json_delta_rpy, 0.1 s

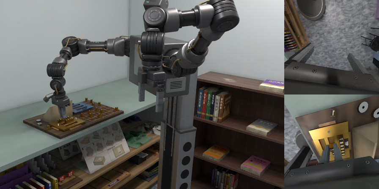R 487 -330 86, -11 -5 -99, 42 -91 0, 14. L 382 504 420, 0 0 -100, 0 100 0, 110. Base. Camera 888 1362 762, -46 -84 -30, -88 47 4

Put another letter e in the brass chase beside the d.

{"right": {"position": {"x": 0.1, "y": 0.0, "z": -3.1}, "grip": 0.00}}
